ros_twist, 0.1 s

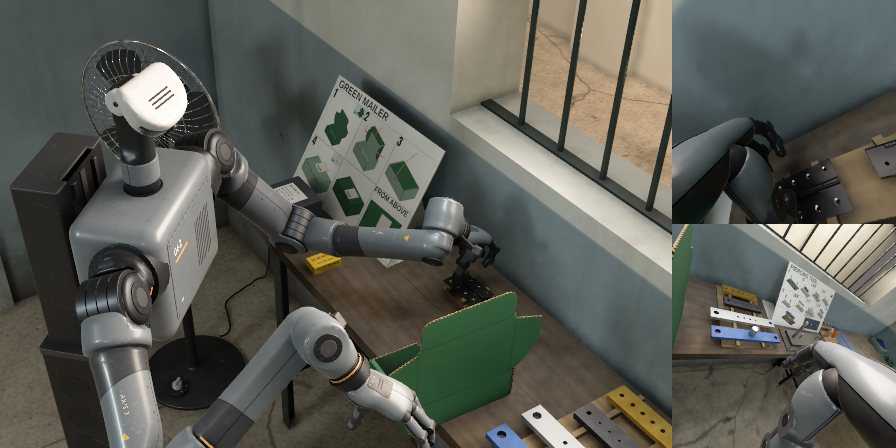R 541 -264 229, 0 0 -100, 100 0 0, 96, tips 17 -13 122, 29 106 123, 6 107 125, -18 107 121. L 619 360 62, -1 0 -100, -52 -85 1, 26, tips 17 -17 108, 27 -75 109, 6 -44 75, -13 -40 67. Base. Camera 692 -1266 1414, -18 77 -61, 98 22 -1

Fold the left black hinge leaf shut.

right_twist: {linear: {x: 0.000, y: 0.000, z: 0.000}, angular: {x: 0.00, y: 0.00, z: 0.00}}
right_gripper: {position: 0.096}
right_thumb: {thumb_x: 0.000, thumb_y: 0.000, thumb_z: 0.000}
right_index: {index_x: 0.000, index_y: 0.000, index_z: 0.000}
right_middle: {middle_x: 0.000, middle_y: 0.000, middle_z: 0.000}
right_ring: {ring_x: 0.000, ring_y: 0.000, ring_z: 0.000}
left_twist: {linear: {x: -0.010, y: 0.007, z: -0.122}, angular: {x: 0.00, y: 0.00, z: 0.00}}
left_gripper: {position: 0.026}
left_thumb: {thumb_x: 0.000, thumb_y: 0.000, thumb_z: 0.000}
left_index: {index_x: 0.000, index_y: 0.000, index_z: 0.000}
left_middle: {middle_x: 0.000, middle_y: 0.000, middle_z: 0.000}
left_ring: {ring_x: 0.000, ring_y: 0.000, ring_z: 0.000}
cmd_vel: {linear: {x: 0.000, y: 0.000}, angular: {z: 0.00}}
